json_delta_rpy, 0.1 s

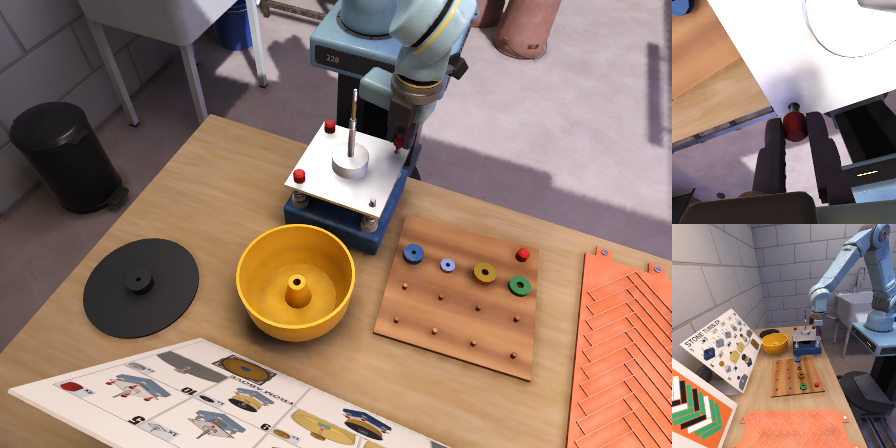R 514 202 136, 0 0 -100, -22 -98 0, 17. Base. Camera 1016 275 605, -55 -19 -82, -37 93 3

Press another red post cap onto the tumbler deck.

{"arm": {"grip": 0.00}}
